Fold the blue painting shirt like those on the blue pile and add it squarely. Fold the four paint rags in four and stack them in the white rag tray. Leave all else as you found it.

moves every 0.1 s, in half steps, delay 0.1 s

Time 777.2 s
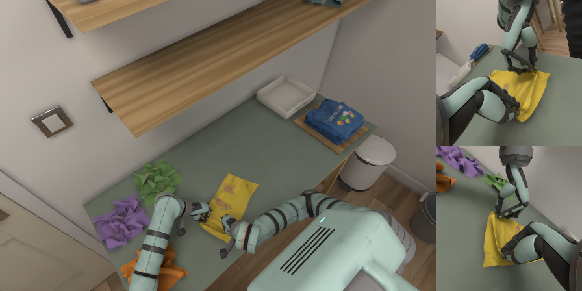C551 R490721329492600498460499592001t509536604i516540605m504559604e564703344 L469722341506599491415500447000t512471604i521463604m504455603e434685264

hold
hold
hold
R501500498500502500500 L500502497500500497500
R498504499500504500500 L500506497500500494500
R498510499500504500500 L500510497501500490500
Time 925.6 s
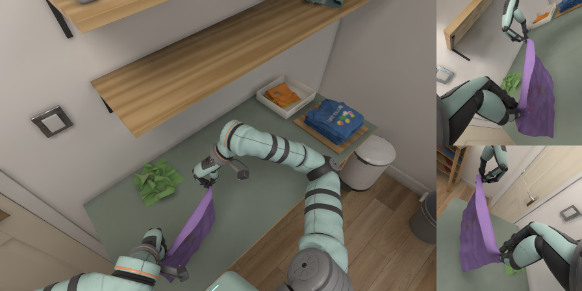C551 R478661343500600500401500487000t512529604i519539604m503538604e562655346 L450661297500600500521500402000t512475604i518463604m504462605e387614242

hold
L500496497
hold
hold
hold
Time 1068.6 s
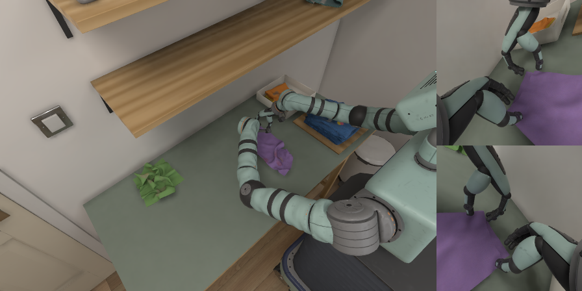C551 R537725457497599489413503549030t513518605i518561605m503561605e630689430 L520725442514599501517499401026t513480605i518441605m503441605e514682344

hold
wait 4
R501494498 L501496498
hold
hold
hold
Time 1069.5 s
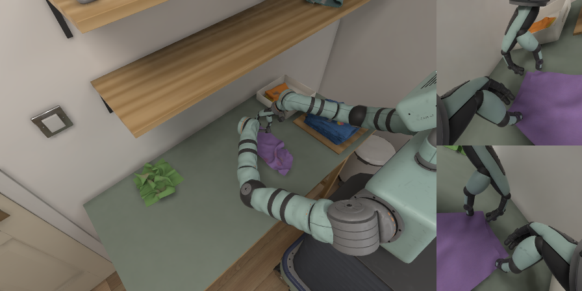C551 R537725457497599490413502549030t513518605i518561605m503561605e630689430 L520725442514599501517499401026t513480605i518441605m503441605e514682344

R503500497 L501500498
R503506497 L500506497
R500510497 L500510497
R500512497 L500512497
R503514497 L498514496
R503514497 L498514496
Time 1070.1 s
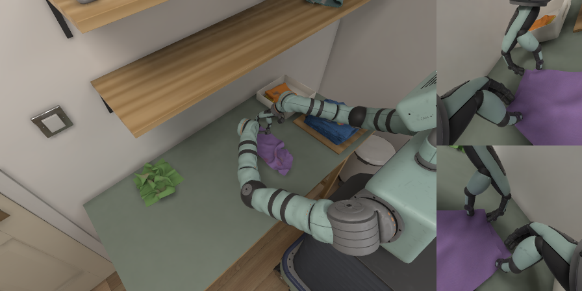C551 R537728457497599490413503549030t513518605i518561605m503561605e630690429 L520728442514599501517499401026t513480605i518441605m503441605e515684344

R501510498 L500510497
R501506498 L501506496
L501504496
Lm500500501
R501502498
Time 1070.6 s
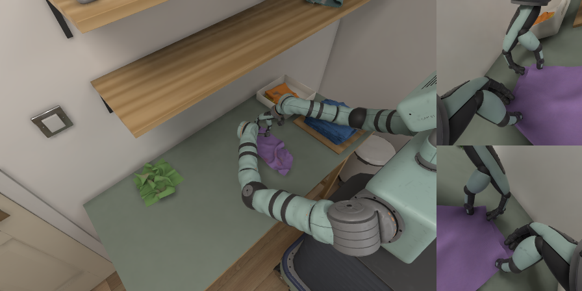C551 R537730457497599490413502549031t513518605i518561605m503561605e630690429 L519730441514599502517500401026t513480605i518441605m504441605e516684344

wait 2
Rt500503500i500497500m500498501 Lt500497500i500503500m500502501
R503502497t500505500i500494500m500496501 L501502496t500495500i500506500m500504501
R505502497
R505502497t500505500i500494500m500495500 L502504494t500495500i500506500m499500500
R505502497t500505500i500494500m500495500 L501504493t499495500i500506500m500499500
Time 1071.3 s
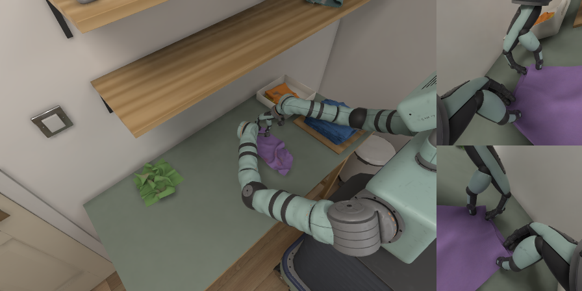C551 R537730457496599490413502549022t513522605i518555606m503558605e630691429 L519730441514599502517500401017t513475605i518447606m504443605e515684344

Ri500494500m500500499 Li500506500
R505502497t500505500i500494500m500501500 L500502494t500495500i500507500
Rt500505500i500494500 L501502493t500495500i499507500m500500501
Rt500505500i500493500 Lt500495500i499507499
R504502498t500506499i500493499 Lt500495500i500508498
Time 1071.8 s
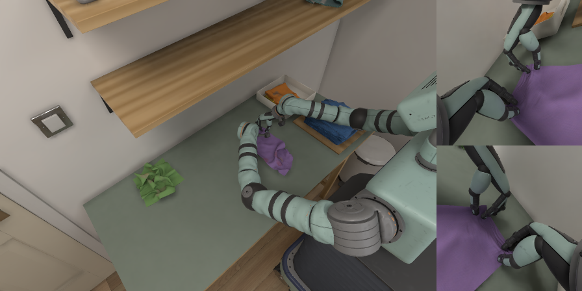C551 R538730456497599490413502549012t513527605i518546606m503558605e631691429 L519730441514599502517500401007t513468605i518456606m504441605e515685343

Rt500506499i500492498 Lt500495500i500506498
R504502498t500506500 Lt500494500
Lt500493499
R504502498t499506499i499498499 Li499502499m500501500
Rt500505498i499495498m500498500 Lt501489496i499507497m500505499
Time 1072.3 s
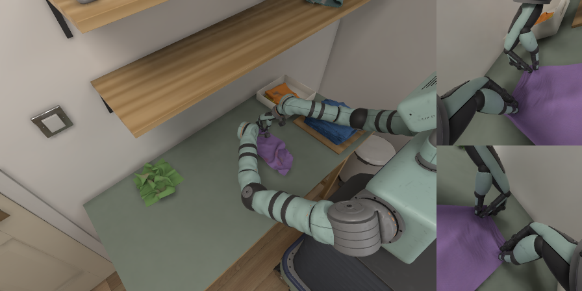C551 R538730456497599490413502549007t513532605i518544606m503559605e631691429 L519730440514599502517500401002t512464605i518457606m504441605e515685343

Rt500509497i499492497m500497499 Lt502486495i499510496m500506499
Rt501513496i498489496m500495499
Rt501513495 L501502496i498510496
Ri498489495
hold
hold
